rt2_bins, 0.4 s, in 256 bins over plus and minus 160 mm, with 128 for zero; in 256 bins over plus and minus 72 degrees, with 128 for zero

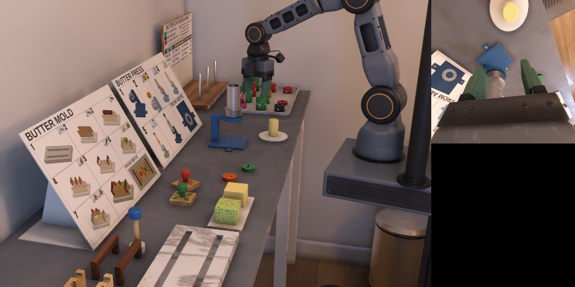R 470 -32 1059, 1 0 -100, -96 28 0, 59. Base. Camera -128 1602 1538, 39 -85 -36, -91 -42 0

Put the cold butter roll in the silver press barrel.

0 99 96 87 128 128 182 96 128 128 128
